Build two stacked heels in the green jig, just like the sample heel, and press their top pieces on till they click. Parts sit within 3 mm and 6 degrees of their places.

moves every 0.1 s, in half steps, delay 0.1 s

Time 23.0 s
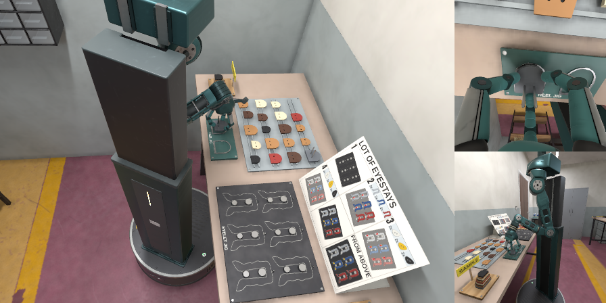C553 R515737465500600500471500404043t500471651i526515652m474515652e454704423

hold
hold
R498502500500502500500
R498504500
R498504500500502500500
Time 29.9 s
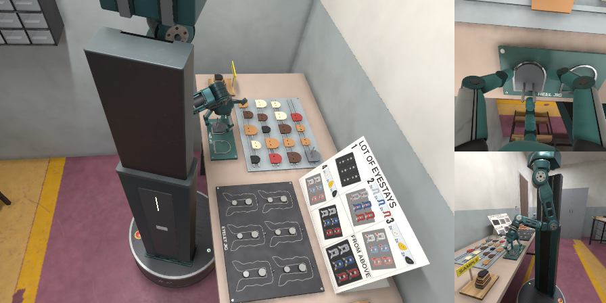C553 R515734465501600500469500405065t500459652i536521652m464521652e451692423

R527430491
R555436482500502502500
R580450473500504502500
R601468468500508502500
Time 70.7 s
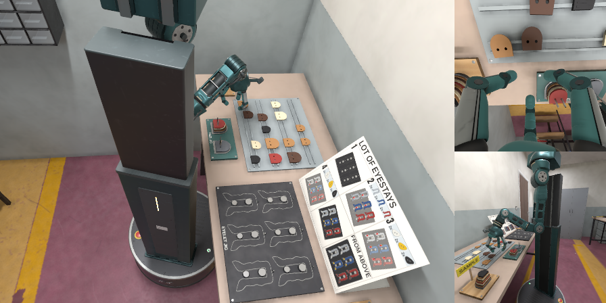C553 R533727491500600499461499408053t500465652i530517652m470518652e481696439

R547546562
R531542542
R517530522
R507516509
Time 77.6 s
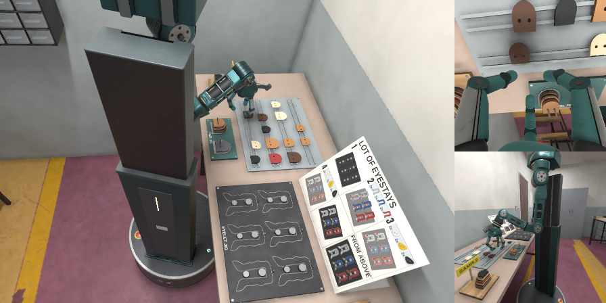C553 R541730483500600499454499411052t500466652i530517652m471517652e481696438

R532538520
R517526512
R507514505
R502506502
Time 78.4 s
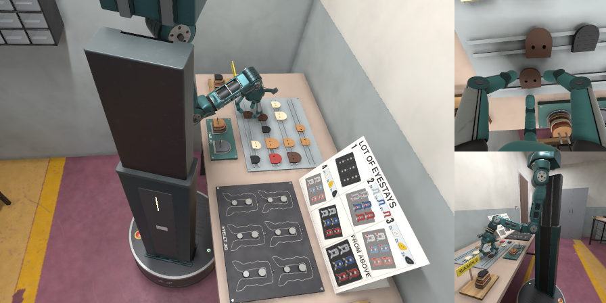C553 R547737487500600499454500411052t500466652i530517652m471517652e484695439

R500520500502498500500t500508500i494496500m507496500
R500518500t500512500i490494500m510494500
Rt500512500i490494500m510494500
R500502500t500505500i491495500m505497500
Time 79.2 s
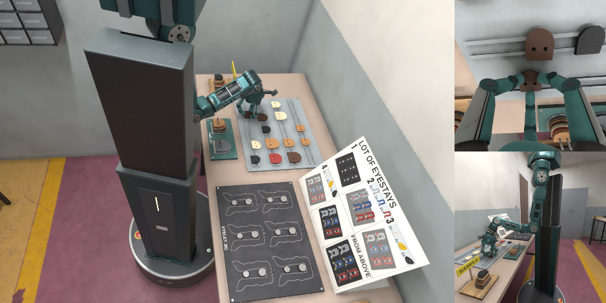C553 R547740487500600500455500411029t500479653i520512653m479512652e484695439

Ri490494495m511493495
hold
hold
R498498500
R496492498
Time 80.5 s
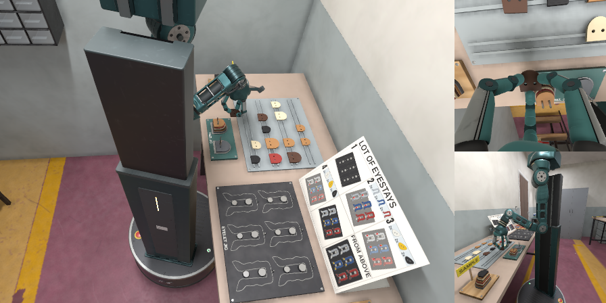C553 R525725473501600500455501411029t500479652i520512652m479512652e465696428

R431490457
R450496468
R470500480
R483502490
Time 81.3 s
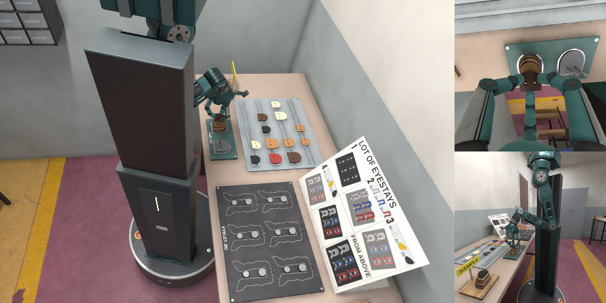C553 R513724465500600500454500411029t500479652i520512652m479512652e452693421

R500508498
R500510498
R500512500
R500514500
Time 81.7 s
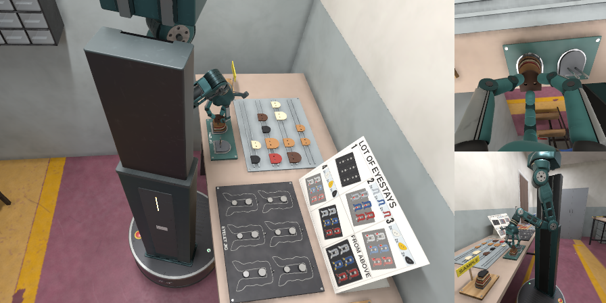C553 R513726465500600500454500411029t500479652i520512652m479512652e451692421

R500516500
R500520500
R500520500
R500516500
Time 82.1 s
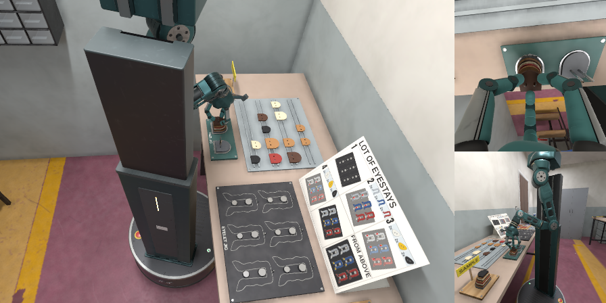C553 R513730465500600500454499411029t500479652i520512652m479512652e450692421

R500510500
hold
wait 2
R500500500t500504498i494496497m507496497
Rt500495499i502501499m499501499
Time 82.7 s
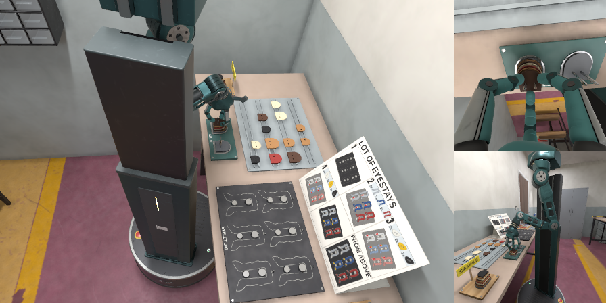C553 R513731465500600500454500411029t500479652i520512652m479512652e449692420

R500498500t500489500i507504500m493504500
R500494500t500488500i509505500m492505500
R502486502t500492501
R509474505t500498500i503502500m497502500
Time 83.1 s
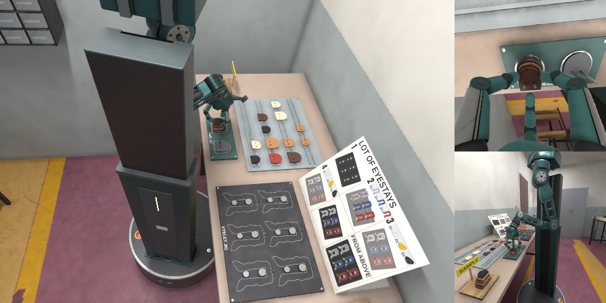C553 R513730465500600500454500411047t500467652i527516652m472516652e450692420

R521464513
R547464528
R573470543
R592482553
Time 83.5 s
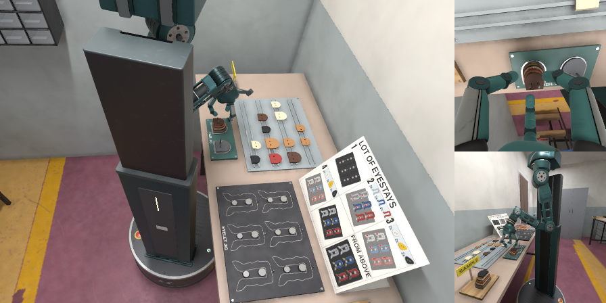C553 R522723470500600500454500411049t500468652i528516652m472516652e462695427

R598494558
R601504561502498500500
R601512561
R600516558500498498500
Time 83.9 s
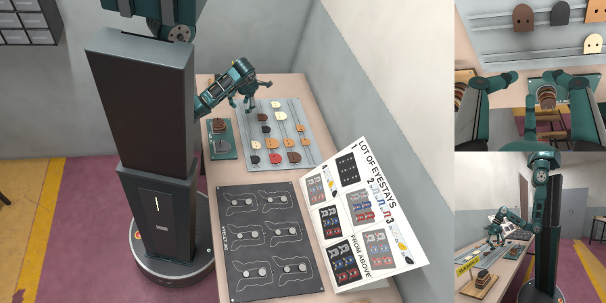C553 R543724483499600500455500411049t500468652i528516652m472516652e484695439

R598522558500498498500
R600528558
R598532558
R596536558
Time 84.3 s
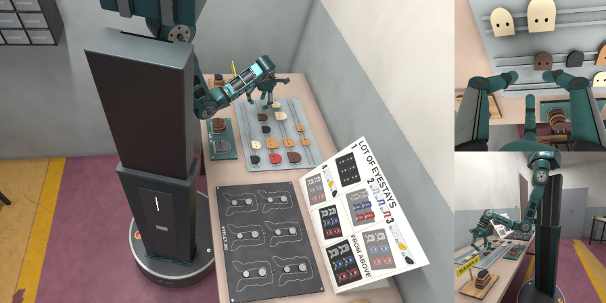C553 R563729495499600499456499410049t500468652i528516652m472516652e501690449

R590538553
R575536545
R558530535
R536520520
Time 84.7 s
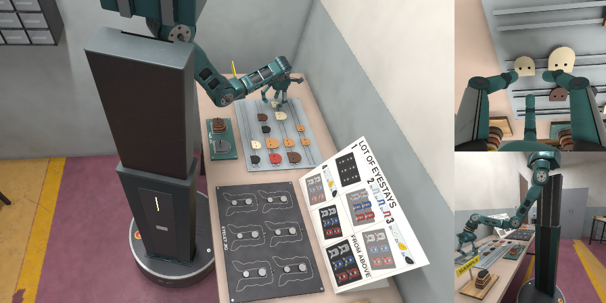C553 R578736505499600499456499410049t500468652i528516652m471516652e514682457

R519512508
R506506503
hold
hold
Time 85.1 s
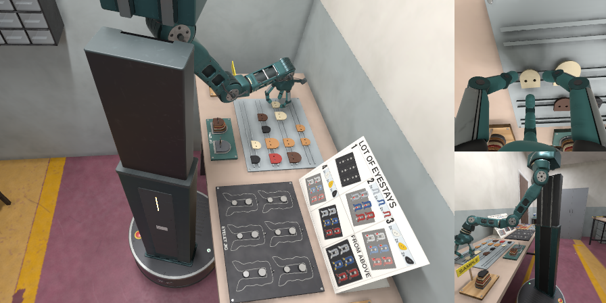C553 R581737507500600500456500410049t500468652i528516652m471516652e516681458

hold
R498512500t500502500i498499500m502499500
R498520500500498500500t500507500i493496500m507496500
R498518500t500511500i490494500m510494500
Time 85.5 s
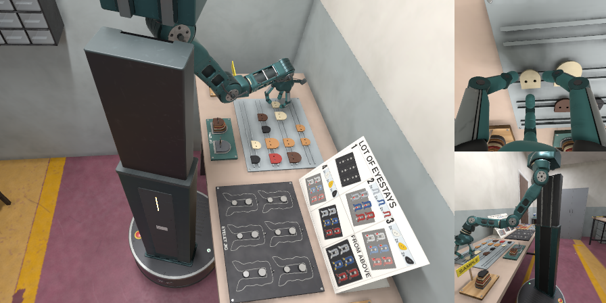C553 R581739507500600500456500410044t500470652i526515652m473515652e516681458

Rt500511500i490494500m510494500
R500502500t500501500i499499500m501499500
R500502500t500504498i493496497m506496497
Rt500506498i491495496m509495496
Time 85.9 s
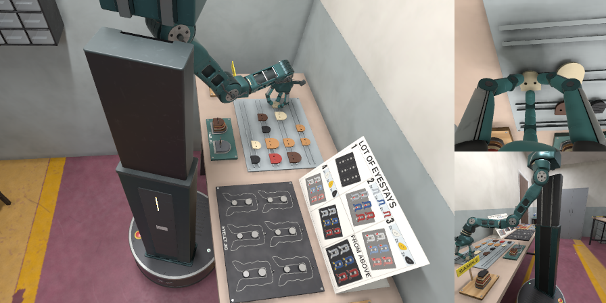C553 R581740507500600500457500410029t500478652i520511652m480511652e516681458

Rt500508498i490494496m510494496
Rt500508498i489494496m511494496
Rt500508497i489493495m512493495
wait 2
R498498500
R496492498
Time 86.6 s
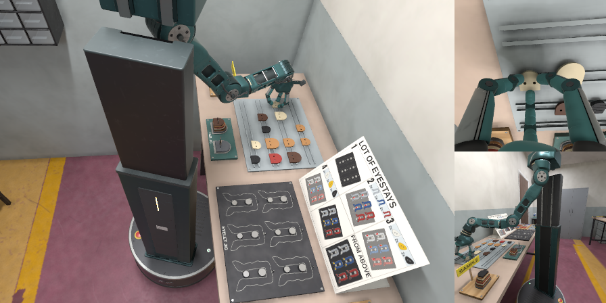C553 R581740507500600500457500410027t500479652i519511652m481511652e516681458

R487478492
R472468483
R446462467
R425462455
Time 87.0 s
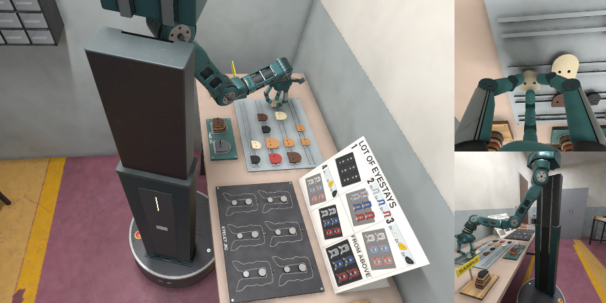C553 R575734503500600500457500410026t500479652i519511652m481511652e510685454

R410468447
R406474444500502502500
R402480442
R402482442498502502500
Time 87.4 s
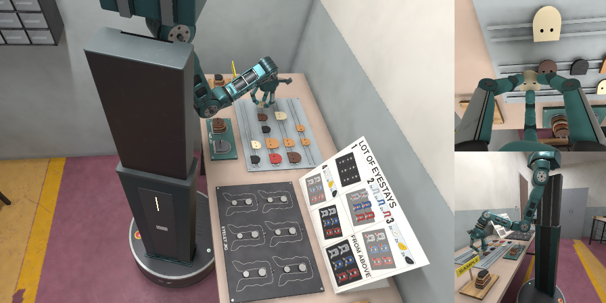C553 R556728492501600501456501410026t500479652i519511652m481511652e494693445

R400486442498502502500
R402488444
R400492442
R402492442
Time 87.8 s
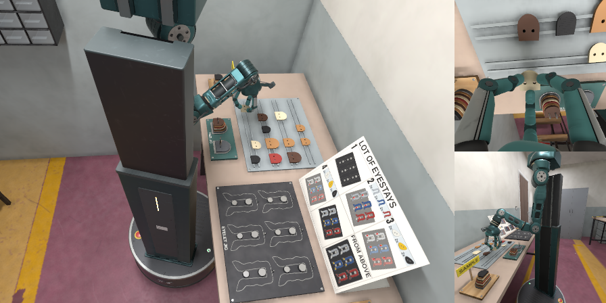C553 R536725479501600500455501411026t500479652i519511652m481511652e476696434

R404494442
R408496447
R423498454
R444498467
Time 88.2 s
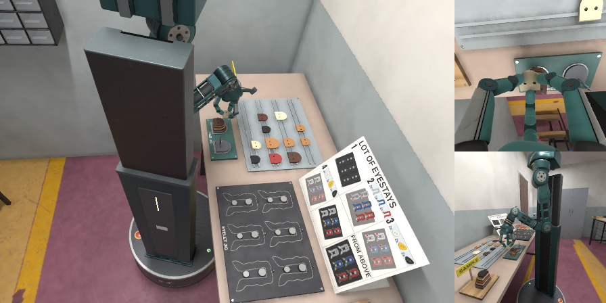C553 R518724468500600500455500411026t500479652i519511652m481511652e457694424

R466500480
R483502490
R495502495
hold
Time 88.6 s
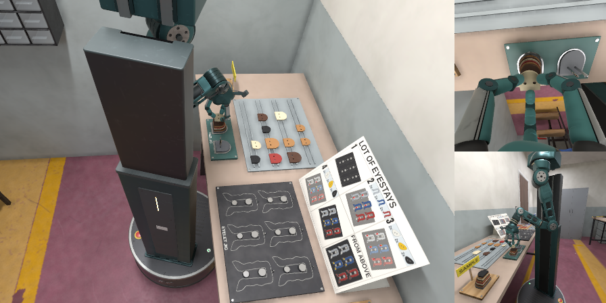C553 R513724465500600500455500411026t500479652i519511652m481511652e451692421

R500500500500502500500
hold
hold
R500502500500498500500
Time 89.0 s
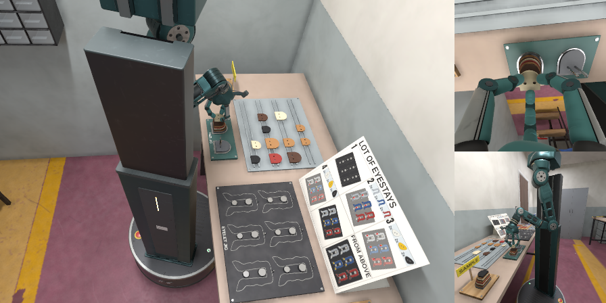C553 R513724465500600500454500411026t500479652i519511652m481511652e451692421

R498508498500496500500
R498512498500496500500
R498512500
R500510500
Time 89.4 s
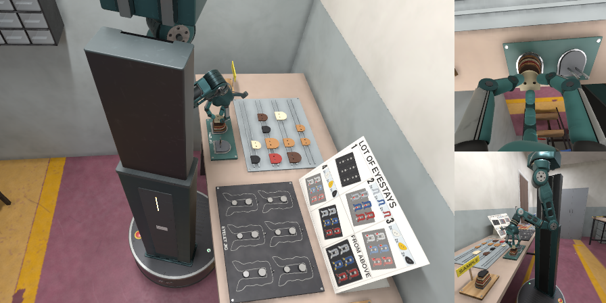C553 R513726465500600500456500410026t500479652i519511652m481511652e450692421

R500512500
R500514500
R500516500
R500512500
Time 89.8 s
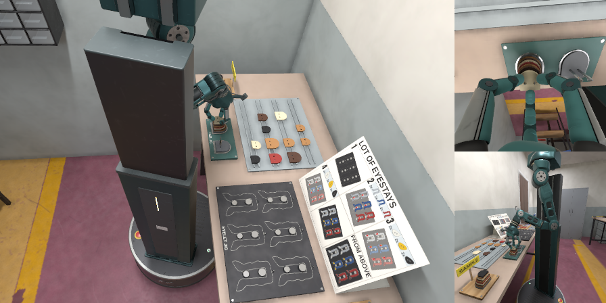C553 R513729465500600500456500410026t500479652i519511652m481511652e449692421

R500506500
R500502500
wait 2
Rt500507497i490495495m510494495
Rt500500499i497499498m503498498
R500498500t500492500i505503500m495503500
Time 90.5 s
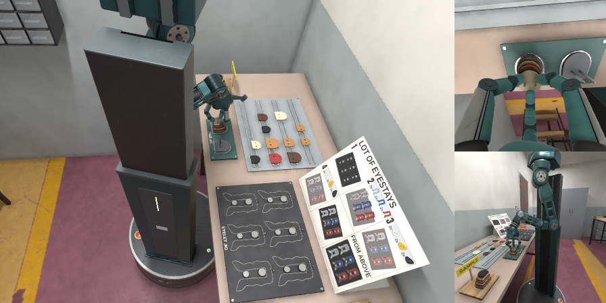C553 R513730465500600500456500410027t500479652i519511652m481511652e449692421

Rt500490500i508505500m492505500
R500494500t500490501i509505501m491505501
R502488500t500496500m495503500
R512478501t500499500i502501500m498501500
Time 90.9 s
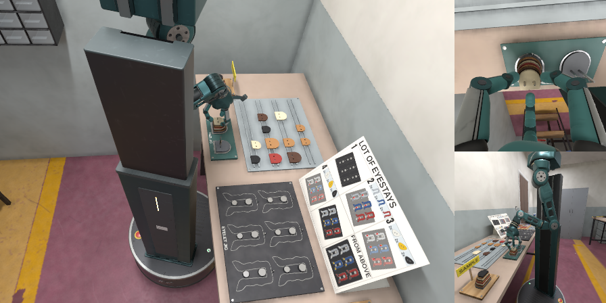C553 R513729465500600500456500410045t500469652i527515652m473515652e449692421

R528472503
R560474505
R590480505
R610488505
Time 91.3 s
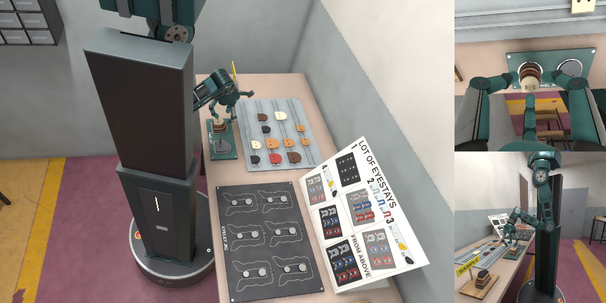C553 R524724466500600500456500410046t500469652i527516652m473516652e461695428

R616494508
R618502508
R618506506500502500500
R616510506
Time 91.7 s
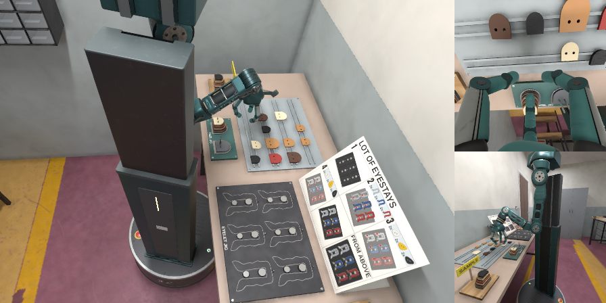C553 R548724468499600500456500410046t500469652i527516652m473516652e484696436

R616514508500502498500
R618518508
R618520508
R616524508
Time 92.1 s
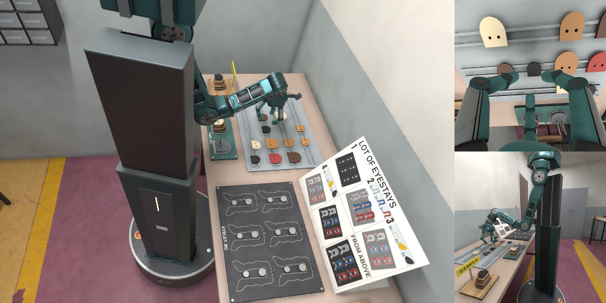C553 R572727470499600500455500411046t500469652i527516652m473516652e504690440

R614528508
R612532507
R606532507
R588530505
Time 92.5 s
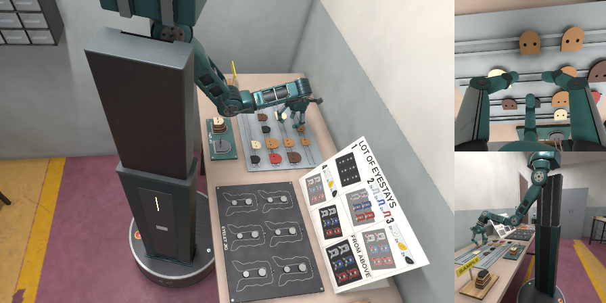C553 R595733471499600500455499411046t500469652i527516652m473516652e523680443

R568526504
R542518503
R520510502
R506504501
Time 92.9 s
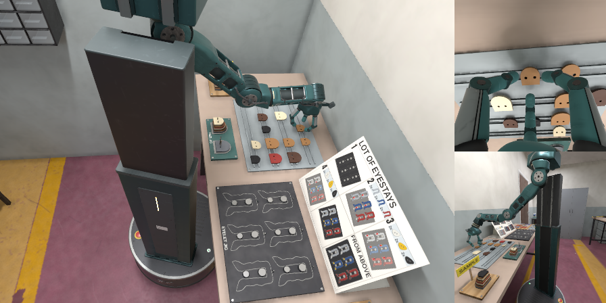C553 R605737472499600500455500411046t500469652i527516652m473516652e533671444

hold
hold
hold
R500512502500502500500t500502500i498499500m502499500
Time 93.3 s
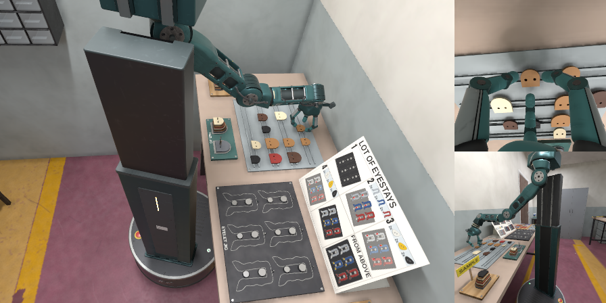C553 R606737472500600500455500411046t500469652i527516652m473516652e533671444

R500520502t500508500i493496500m507496500
R500518502498502500500t500511500i490494500m510494500
R500508500t500512500i490494500m510494500
R500502500t500502499i498499499m503498499
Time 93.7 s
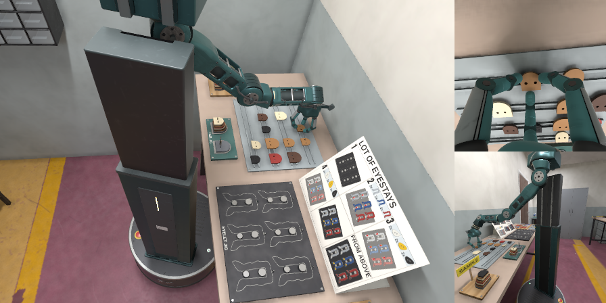C553 R606740472500600499454500411029t500478653i520512653m480512653e534670445

Rt500505498i492495497m508495497
Rt500506498i490494496m510494496
Rt500508498i489494496m511494496
Rt500508497i488493495m512493495
Rm512493494
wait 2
R498500500
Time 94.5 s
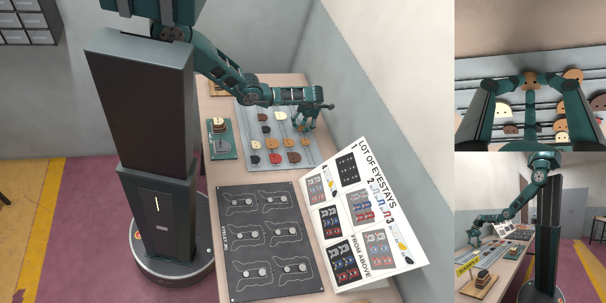C553 R606740472500600499454500411024t500481652i518511653m482511653e534670445

R494494499
R482480500
R462466497
R432462496
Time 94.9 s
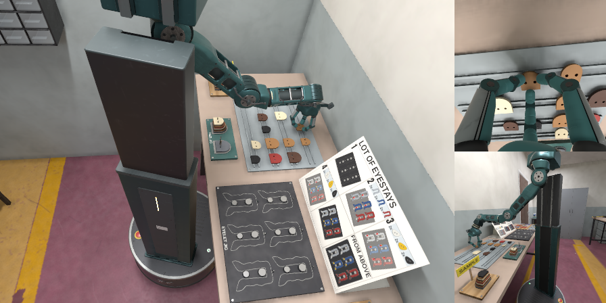C553 R602736472500600499454500411024t500481652i518511653m482511653e529675444

R406464495
R390470493
R386474492
R386480492
